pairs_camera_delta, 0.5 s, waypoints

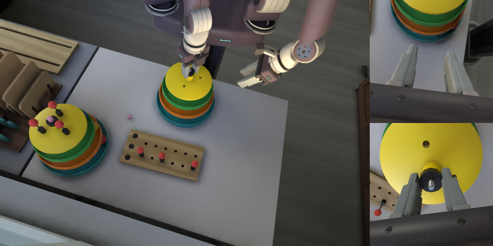R 19 -184 833, -7 42 90, 83 -48 29, 33. L 202 -155 804, -57 20 79, 30 -85 43, 40. Base. Camera 887, 8 -43 -90

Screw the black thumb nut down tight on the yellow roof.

R: position x=-1 y=-1 z=+0 rotation rx=-4.7 ry=+26.4 rz=+57.8 grip=-11 | L: position x=+0 y=-1 z=+0 rotation rx=-0.1 ry=+0.0 rz=-0.1 | base forward=+0 left=+0 turn_left=+0.0
